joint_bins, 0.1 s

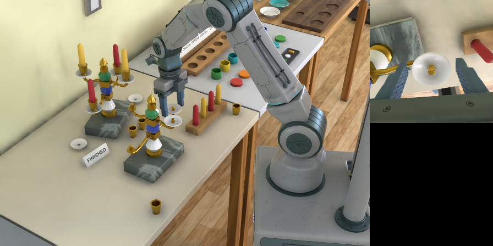R joints 12 30 -28 110 18 48 -17, 440 -259 144, -5 3 -100, -54 -84 0, 68. Torso joints 591. Base. Camera 233 1153 1153, 9 -79 -60, -99 -11 -1

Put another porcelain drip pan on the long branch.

128 127 128 127 127 130 128 157 128 128 128 128
